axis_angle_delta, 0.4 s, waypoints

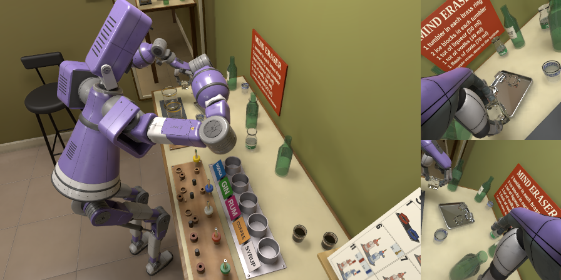R 430 -200 270, 1 0 -100, 94 33 1, 96, tips 15 -12 123, 21 106 124, 4 107 125, -13 107 122. L 533 116 154, 1 0 -100, -72 69 0, 31, tips 15 -23 124, 23 -69 125, 6 -68 125, -10 -42 56. Base. Camera -255 -922 956, 49 54 -69, 71 -70 -4

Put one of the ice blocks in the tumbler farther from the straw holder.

right position: 0.0 0.0 0.0; rotation: -0.95 -0.27 -0.14 0.1; thumb: 0.0 0.0 0.1; index: 0.0 0.0 0.0; middle: 0.0 0.0 0.0; ring: 0.0 0.0 0.0
left position: -6.1 5.3 0.0; rotation: -0.07 0.19 0.98 2.5; gripper: 1.7; thumb: 0.1 -1.4 -0.3; index: -0.1 0.7 -0.2; middle: 0.0 0.7 -0.2; ring: 0.0 0.0 0.0
